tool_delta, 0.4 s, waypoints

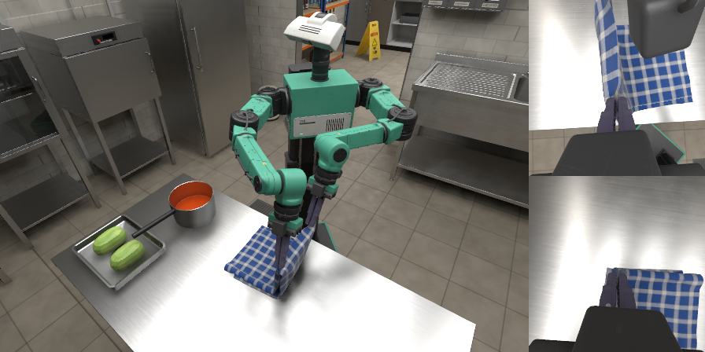R 13 676 491, -14 93 -35, -84 8 54, 2. L 113 672 635, -27 92 -28, -81 -6 58, 4. Camera 831, -3 61 79, 100 4 0

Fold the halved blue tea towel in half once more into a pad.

R532567417485491500498 L531579429489501500496
